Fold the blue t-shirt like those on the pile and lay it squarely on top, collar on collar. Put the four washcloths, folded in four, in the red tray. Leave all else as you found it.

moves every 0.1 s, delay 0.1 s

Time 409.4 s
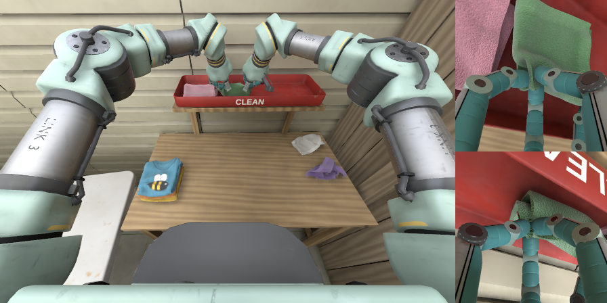C548 R522573408488583555401489494003t500491642i509504642m491504643e572528319 L496573408513583555550447569005t500512644i504494642m487499643e443524321 E500548

hold
L500499497
hold
hold
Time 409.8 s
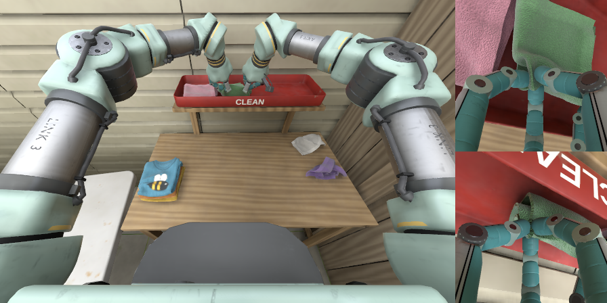C548 R521574408488584553401489494003t500491642i509504642m491504643e571528320 L496574408513584552550449570005t500512644i505494642m487499643e444525321 E500548

Rm531483471
R500499497499500500500 L499499497499500500500
R500500495497500500500 L499499495498500500500
R499500493495501500500 L499500493496500500500
R499500493494501499500 L499500492495500500500
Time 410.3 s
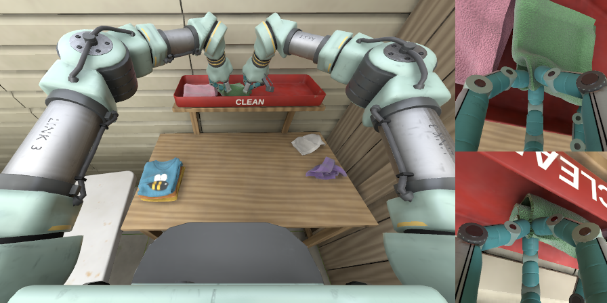C548 R522574407488585551401489494003t500491642i509504642m491504643e571528320 L496574407513585551550450571005t500512644i505494642m487499643e444525321 E500548

R500500493494501499500t500522485i471485476m529484474 L499500493494500500500t500476484i475518476m533513474
R500500494495500500500t500520487i473486478m527485476 L499499494495500500500t500477486i477516479m531512477
R500499494496500500500t500516491i477489484m522488483 L499499495496500500500t500482490i482514485m526509483
R500499495497500500500t500513493i481491488m518490487 L499499495497500500500t500486492i486511489m522506487
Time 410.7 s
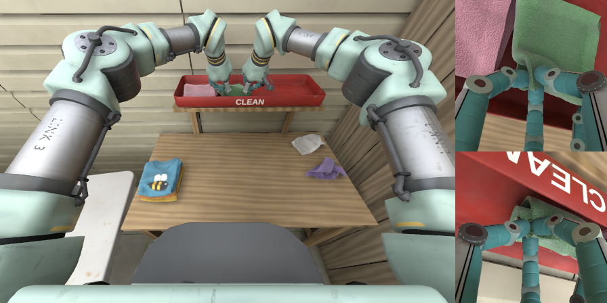C548 R522575405489588546401489496003t500490643i509504642m491504643e569527320 L496575406513588546550454573006t500512644i505494642m487499643e446525321 E500548

R500499495t500511494i483492490m517491489 L499499495t500487493i488510491m520505489
R500499496498500500500t500504498i492497496m508496495 L499499495498500500500t500494497i497505497m512500495
R500499496498500500500t500493502i503504502m496503501 L499498495t500504501i508498502m500494501
R500498496t500490503i507506504m492506503 L499498496498500500500t500507502i512496504m496491503
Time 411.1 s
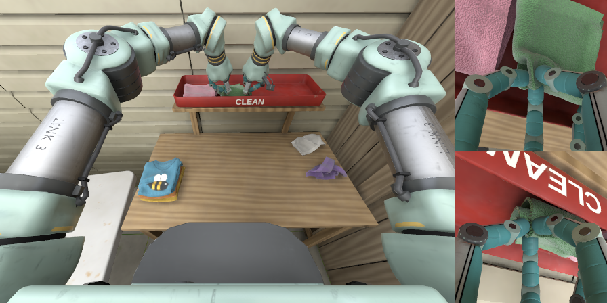C548 R522575404488589544401489496005t500489644i510504643m490504644e568527320 L496575405513589544550456575008t500514645i506493643m487498644e446525321 E500548

R500498496498500500500t500488503i510508504m490508503 L499498496t500509502i514495503m493490502
Rt500492502i509506503m492506502 L499498496498500500500m493492502
R501498497498500500500t500495501i506504501 Lt500505501m495496501
R500498497t500498500 L499498497498500500500t500502500m498499500
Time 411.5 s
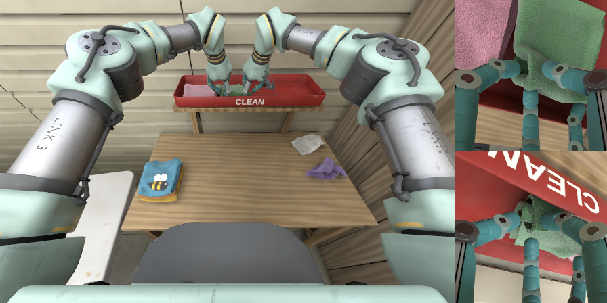C548 R522575404488590542401489496028t500477647i518511647m481512647e568527320 L496574404513590542550458575029t500522647i520489646m481488647e447525321 E500548

R500498497i504502500 L498498497m498500500
L498498497m499501500
R500498497i503501500
hold
hold
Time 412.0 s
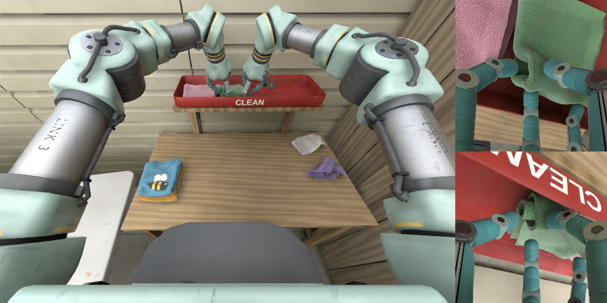C548 R522574404488591541401489496032t500476647i521513646m479512647e567527320 L495574404513591541550459576032t500524647i521488647m479488647e448525321 E500548

Ri502500500
hold
hold
R500499497
Ri501499501
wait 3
R500496498499500500500i500499500 L500496497
R500493498 L500493497
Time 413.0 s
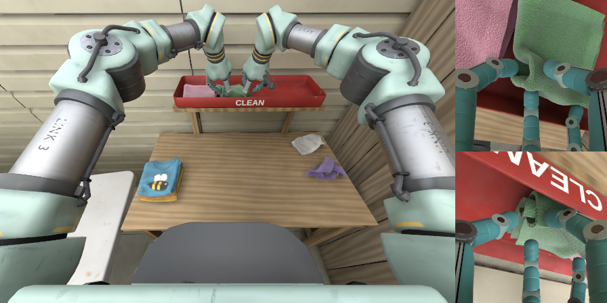C548 R522574403488591541401489496032t500476647i522512647m479512647e568527320 L495574404512591541550459576032t500524647i521488647m479488647e448525321 E500548

R500487497 L499487497499501500500
R501483497499500500500i499500500 L499483496
R501478496 L498479495
R501476495499499500500 L498476493498500500500
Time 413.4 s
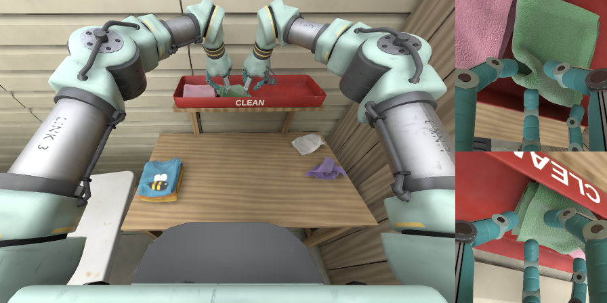C548 R522571403488591539401489496032t500476647i522511647m479512647e566525319 L495571404513591540551460576032t500524647i521488647m479488647e449523320 E500548

R502475493498499500500 L497475492
R503475492 L496475491498500500500
R504475490498500500500 L495476489498500500500
R504476488 L495476488
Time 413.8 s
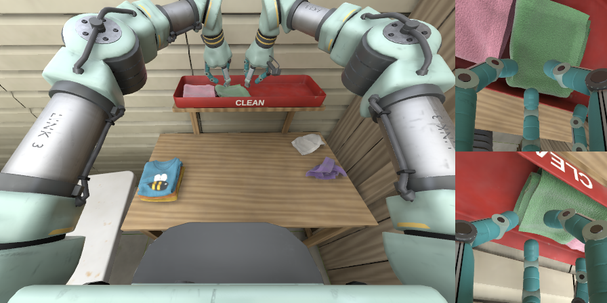C548 R523563402488592538401489496032t500476647i521511647m479512647e565521319 L495563402513592538551461577032t500524647i521488647m479488647e451520319 E500548

R504477487498501500500 L495478486498500500500
R504480487 L495480486
R503484489 L495484488
R502488491 L495489490499500500500
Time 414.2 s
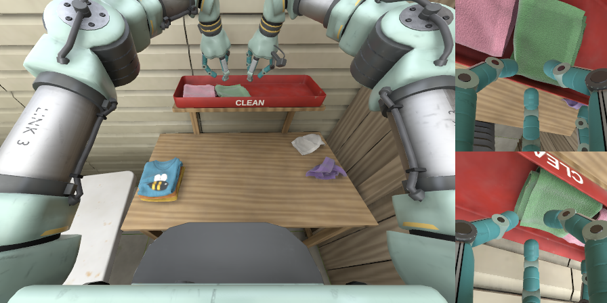C548 R524556399488593536401489497032t500476647i521511647m479512647e565517317 L493556399513592536551463578032t500524647i521488647m479488647e450515317 E500548

L497493493
hold
R500498497
hold
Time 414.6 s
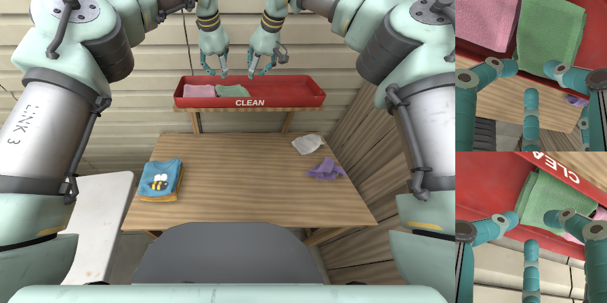C548 R525554397488593536401489497032t500476647i521511647m479512647e566515316 L492554398513593535551463578032t500524647i521488647m479488647e449513317 E500548

hold
hold
R502499489499497498500
R504499480499495497500
R507501466498491494500
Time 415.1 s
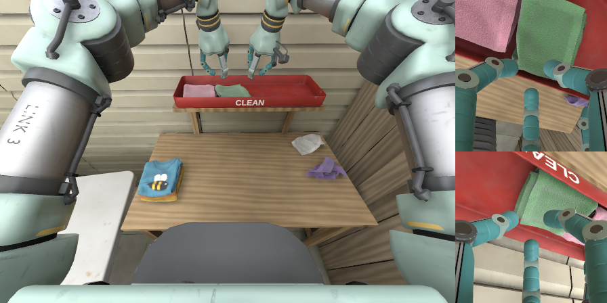C548 R525554397488593535401489496032t500476647i521511647m479512647e567514316 L493554397513593535551463578032t500524647i521488647m479488647e449513316 E500548

R510503454497488492500
R513506444496485490500
R516509439495483489500
R518513441495482488500e533490482
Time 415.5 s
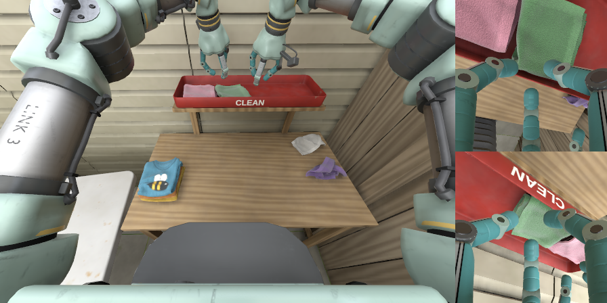C548 R528555384492594532401497485032t500476647i521511647m479512647e578511311 L492554397513593535551463578032t500524647i521488647m479488647e449513316 E500548

R520516447494481488500
R521518458494481487500
R522521468493481486500
R523527476493482486500
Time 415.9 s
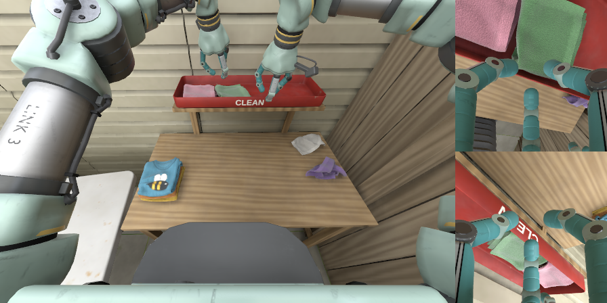C548 R534560367499597526407508465032t500476647i521511647m479512647e588508306 L492554398513593535551463578032t500524647i521488647m479488647e449513317 E500548

R524534481493483485500
R525542483493483485500
R526548484493483485500
R528554486493483485500
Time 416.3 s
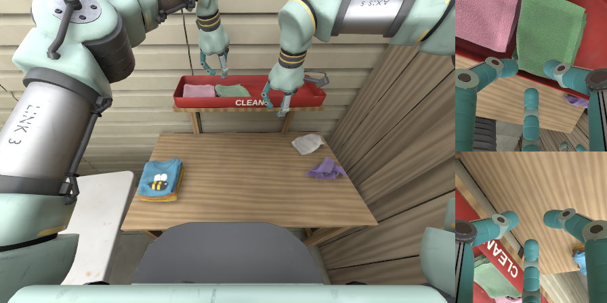C548 R542571360510598519418519446032t500476647i521511647m479512647e592509305 L492554398513593535551463578032t500524647i521488647m479488647e449513317 E500548

R529557487493483485500
R530561489494483484500
R530562490494483484500
R530562492494483484500
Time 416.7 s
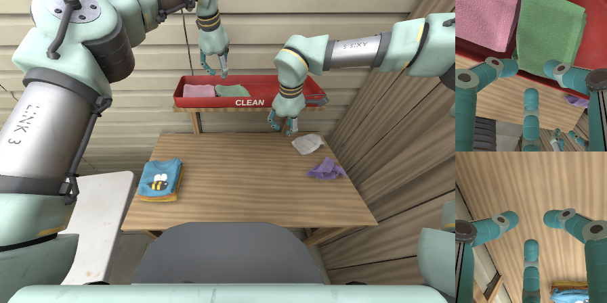C548 R552589356523596515434527430032t500476647i521511647m479512647e594515307 L492554398513593535551463578032t500524647i521488647m479488647e449513317 E500548

R530560493493483485500t500499500i500501500m499500500
R531557495492483485500
R532555496491484485500t500498500i501501500m498501500e495534514
R532553498490484486500e496537513
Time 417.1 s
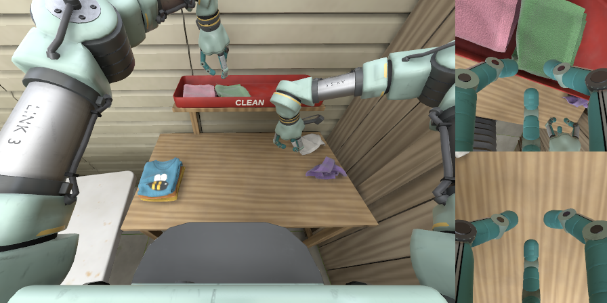C548 R563609354537592513453531417033t500475647i521512647m479512647e593523310 L492554398513593535551463578032t500524647i521488647m479488647e449513317 E500548

R532551499489485486500t500498500i502501500m498501500e496543513
R533550501489485486500e496543511
R534550501489486486500t500498500i503502500m498501500e494542510
R534550503489486486500t500498500e490542510
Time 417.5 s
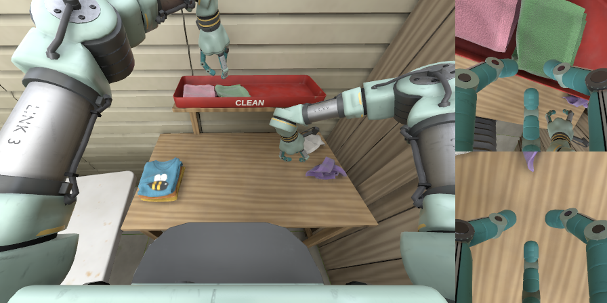C548 R574627354549587510473526407037t500473647i523513647m477513647e593536314 L492554398513593535551463578032t500524647i521488647m479488647e449513317 E500548

R534549503488486486500t500498500m498501500e488542509
R532545504489486487500e488541507 Le506505502
R529540504490488488500t500498500i501501500e489539505
R523531504493490491500t500499500e492534503
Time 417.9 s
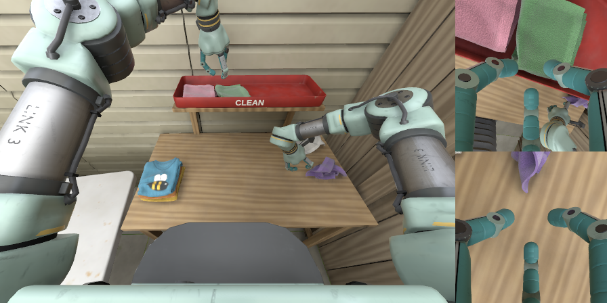C548 R585643356560580507491515402041t500471647i525514647m475514647e590548317 L492554398513593535551463578032t500524647i521488647m479488647e449513317 E500548

R517523503495492493500e495529501
R511513501497495496500e498521500
hold
hold
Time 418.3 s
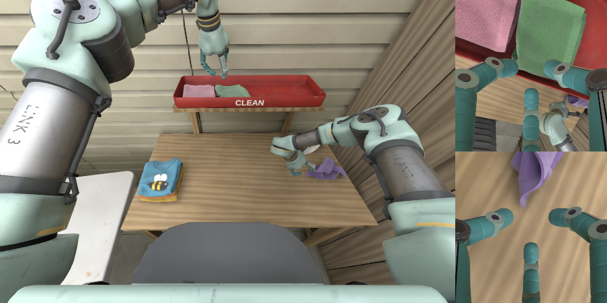C548 R592652357566575508502508400043t500470647i526515647m475515647e589557317 L492554397513593535551463578032t500524647i521488647m479488647e449513317 E500548

hold
hold
R499498499
hold
R498498500
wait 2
